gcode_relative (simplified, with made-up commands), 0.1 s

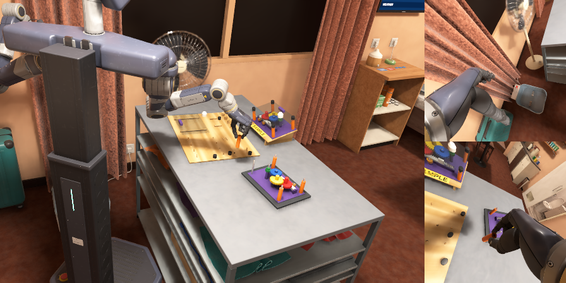R 312 -487 165, 0 1 -100, 30 -95 -1, 3, tips 15 34 124, 16 59 125, 6 45 62, -10 42 56, -22 41 51. L 367 496 324, 0 0 -100, -100 0 0, 96, tips 15 12 123, 21 -106 124, 4 -106 125, -13 -107 122, -28 -104 102. Base. Camera -1014 -669 924, 84 19 -52, 28 -96 10

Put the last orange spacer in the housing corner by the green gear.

T1 G91 G1 X-8.9 Y-19.7 Z2.5 A-0.2 B-0.1 C1.1 S0.4
